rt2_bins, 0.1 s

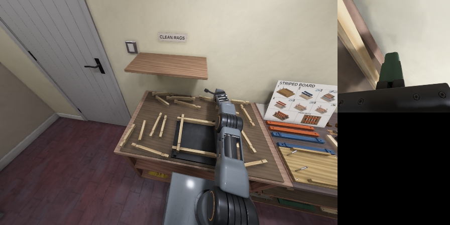R 853 -76 889, 84 -13 -53, 52 -8 85, 0. Base. Camera 17 182 1506, 66 13 -74, 20 -98 0

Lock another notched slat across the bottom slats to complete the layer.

0 128 128 123 129 130 128 255 128 128 128
